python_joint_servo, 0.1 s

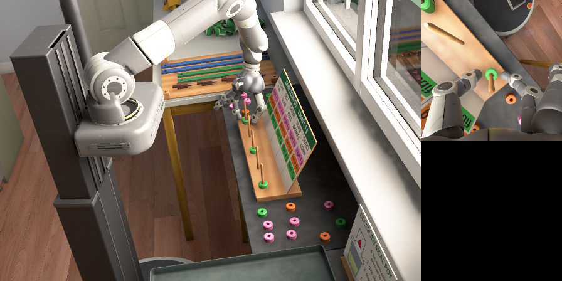R joints -28 64 35 89 -58 68 -86, 384 411 47, -16 -23 -96, -83 56 0, 40, tips 0 -34 176, 30 118 162, 0 29 178, -30 120 161. Torso joints 878. Camera 531 -1227 1083, -14 81 -56, 99 10 -11
arm.servo_j([-0.486, 1.123, 0.608, 1.547, -1.014, 1.179, -1.498])
arm.gripper.move(0.040)
arm.move_thumb(0.000, -0.034, 0.176)
arm.move_index(0.030, 0.118, 0.162)
arm.move_middle(0.000, 0.029, 0.178)
arm.move_ring(-0.030, 0.120, 0.161)
torso.move(0.878)

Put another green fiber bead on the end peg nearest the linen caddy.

arm.servo_j([-0.485, 1.115, 0.611, 1.548, -1.011, 1.186, -1.503])
arm.gripper.move(0.044)
arm.move_thumb(0.000, -0.036, 0.176)
arm.move_index(0.030, 0.124, 0.158)
arm.move_middle(0.000, 0.030, 0.178)
arm.move_ring(-0.030, 0.124, 0.157)
